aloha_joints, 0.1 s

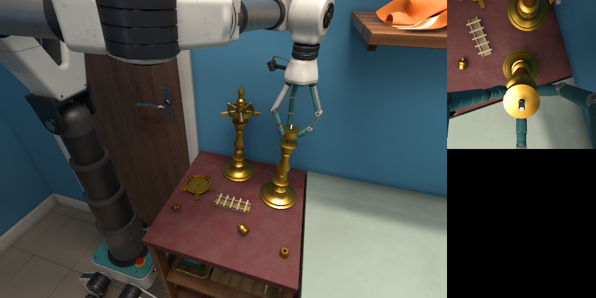R joints 87 -5 -92 63 87 -87 29, 631 155 278, 1 0 -100, 77 64 1, 44, tips 0 -29 199, 25 14 199, -24 14 199. Torso joints 524. Camera 619 -445 638, -24 76 -60, 95 30 -1
[1.513, -0.084, -1.606, 1.106, 1.518, -1.513, 0.500, 0.25, 0.000, -0.029, 0.199, 0.025, 0.014, 0.199, -0.024, 0.014, 0.199, 0.524]

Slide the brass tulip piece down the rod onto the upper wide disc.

[1.489, -0.085, -1.616, 1.103, 1.498, -1.494, 0.499, 0.17, 0.000, -0.012, 0.195, 0.005, 0.001, 0.192, -0.003, 0.000, 0.191, 0.524]
